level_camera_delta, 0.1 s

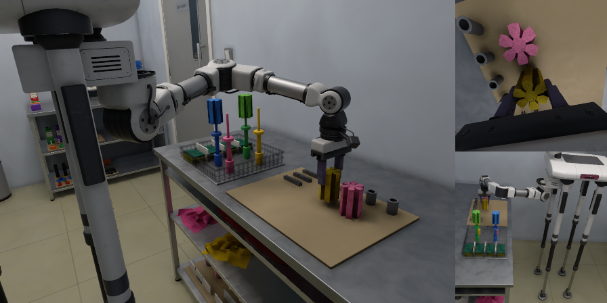R 274 381 809, 1 100 1, -86 1 -51, 53. Base. Camera 471, -2 33 94, 100 5 0

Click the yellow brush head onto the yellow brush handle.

R485461523500500500488 B500500500
